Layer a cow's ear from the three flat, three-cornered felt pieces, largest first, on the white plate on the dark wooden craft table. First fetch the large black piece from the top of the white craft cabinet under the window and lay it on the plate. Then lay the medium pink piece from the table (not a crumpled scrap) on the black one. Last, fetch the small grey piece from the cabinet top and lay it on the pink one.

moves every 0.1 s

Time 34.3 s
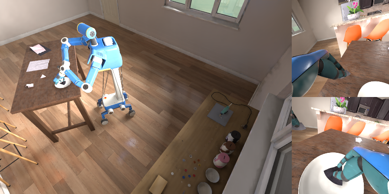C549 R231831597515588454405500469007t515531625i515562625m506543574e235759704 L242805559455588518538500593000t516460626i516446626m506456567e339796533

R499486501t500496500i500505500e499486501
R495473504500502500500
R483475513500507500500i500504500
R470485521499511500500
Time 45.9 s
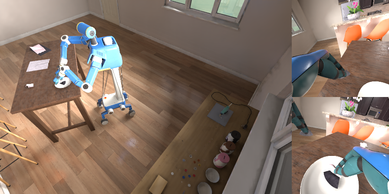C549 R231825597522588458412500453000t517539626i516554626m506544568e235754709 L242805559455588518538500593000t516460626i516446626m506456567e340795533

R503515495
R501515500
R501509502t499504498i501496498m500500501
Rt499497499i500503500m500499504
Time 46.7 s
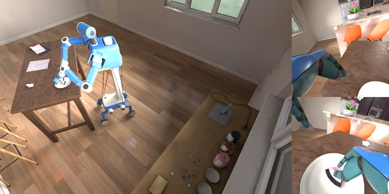C549 R232831597523587457412500452006t515531624i516562625m506544574e236759707 L242805559455588518538500593000t516460626i516446626m506456567e340795533

hold
hold
hold
R500484502t500496500i499505500
R499471505500502500500e499476503
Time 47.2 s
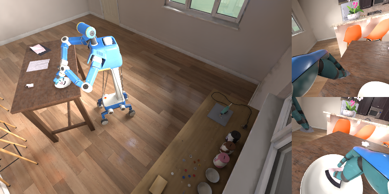C549 R231827597523587457412499453010t515529624i515565625m506544574e235758708 L242805559455588518538500593000t516460626i516446626m506456567e340795533

R496468516500507500500
R492475529500512500500 L501499502500501500500
R489482537500516500500 L500501507500505500500
R486486541500518500500 L499504512499509500500
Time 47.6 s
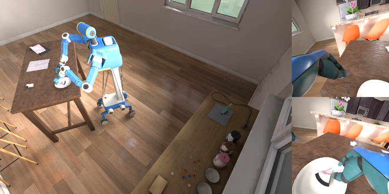C549 R227817609514587453404499471014t515527624i515567625m506544574e237750717 L242805560456588520542500591000t516460626i516446626m506456567e340795533

R486488542500519500500 L499507517499514500500
R486488542500519500500 L499509520500517500500
R487489541501518500500e509490524 L499510520500518500500
R487488541501518500500e510489523 L498510520500518500500
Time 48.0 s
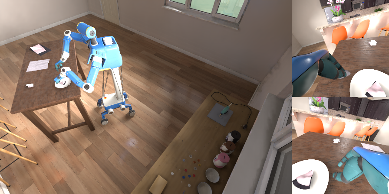C549 R219813627501587452400500498014t515527624i515567625m506544574e240747729 L241810569463588530563500577000t516460626i516446626m506456567e343796533

R487488540500519500500e510490521 L498510520500518500500
R486489540500519500500 L498510520500518500500
R486489540500518500500 L498510520500518500500
R488489538500517500500 L498509519500517500500
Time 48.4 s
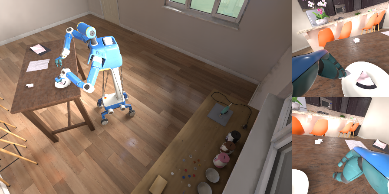C549 R212808644487587453403500526014t515527624i515567625m506544574e245743739 L240815578472588538581500558000t516460626i516446626m506456567e344796533

R491491530501514500500 L499506516500514500500
R493493521501510500500 L500505511500510500500
R497496511500506500500 L500502506500505500500
R500498503500502500500
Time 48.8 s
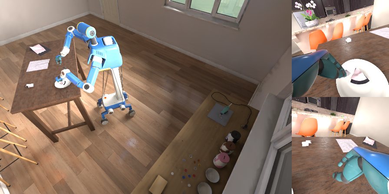C549 R209806652481587455408500538014t515527624i515567625m506544574e248741744 L240817582478588541588500548000t516460626i516446626m506456567e343796533

hold
hold
R501498500
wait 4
L493505510
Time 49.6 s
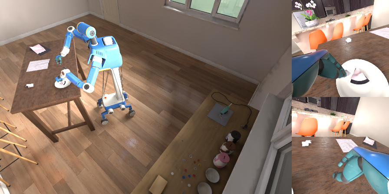C549 R209806652482588455407500538014t515527624i515567625m506544574e248741744 L240817582478588541588500548000t516460626i516446626m506456567e343796533

L485512521
R500499500 L481517528500501500500e475511517
L481518529
L486517521500500500500
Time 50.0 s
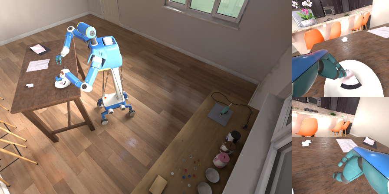C549 R209806651482588455407500538014t515527624i515567625m506544574e248741743 L232824592478588541588500547000t516460626i516446626m506456567e334801540

L492516513
L498516505
L501516502m500501501
L501509500t500496499i501505499m500501502
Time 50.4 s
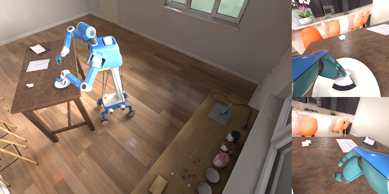C549 R209806651482587455407500538014t515527624i515567625m506544574e248741743 L229832596478588541588500547000t516460626i516446626m506456568e333805544

Lt500503499i500498500m500501505
Lt499508499i499493499m500500506
Lt500508499i499491499
hold
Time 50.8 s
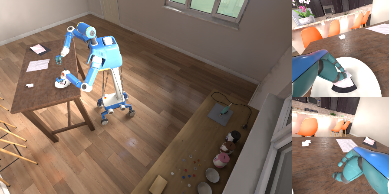C549 R209806651482588455407500538014t515527624i515567625m506544574e248741743 L229833595478588541588500547002t515466625i516442626m506457574e333805544

Li499496500
Lt500501500i500499500
hold
hold
L502487500t500511500i500489500
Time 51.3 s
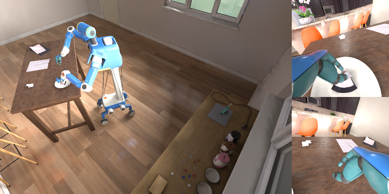C549 R209806651482588455407500538014t515527624i515567625m506544574e248741743 L229832595478588541588500547007t515469625i516438625m506456574e333805544

L502475498t500512500i500488500
L505469492
L509470485
L514472476e513482480
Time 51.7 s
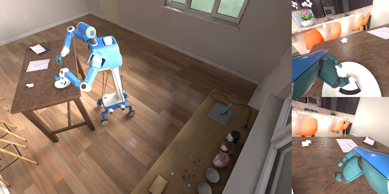C549 R209806652482587455407500538014t515527624i515567625m506544574e248741743 L232820591478588541588500547024t515481625i516426625m506456574e333801540

L519474468
L520476466
L519478468
L515482474
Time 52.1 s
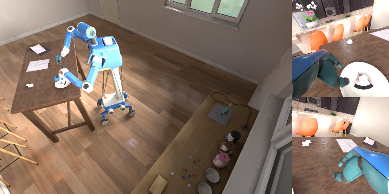C549 R209806651482587455407500538014t515527624i515567625m506544574e248741743 L240811577478588541588500547025t515481625i516426625m506456574e343793531

L511486480
L506492491
L503496497
hold
hold
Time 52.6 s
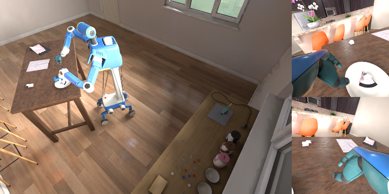C549 R209806651482588455407500538014t515527624i515567625m506544574e248741743 L242808573478588541588500547025t515481625i516426625m506456574e347789529

hold
L501499501500500501500
hold
hold
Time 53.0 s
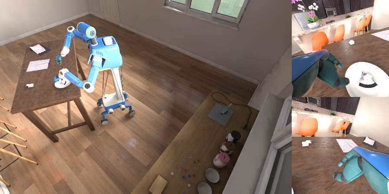C549 R209806651482588455407500538014t515527624i515567625m506544574e248741743 L242808573477588541588500547025t515481625i516426625m506456574e347790529

hold
hold
hold
hold
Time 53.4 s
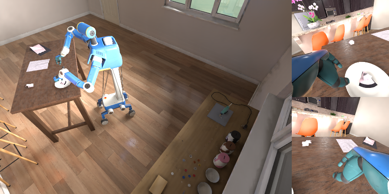C549 R209806651482588455407500538014t515527624i515567625m506544574e248741743 L242808573477588541588500547025t515481625i516426625m506456574e347790529

hold
hold
hold
hold
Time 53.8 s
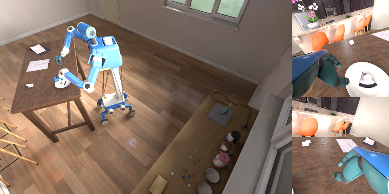C549 R209806651482588455407500538014t515527624i515567625m506544574e248741743 L242808573477588541588500547025t515481625i516426625m506456574e347790529

done
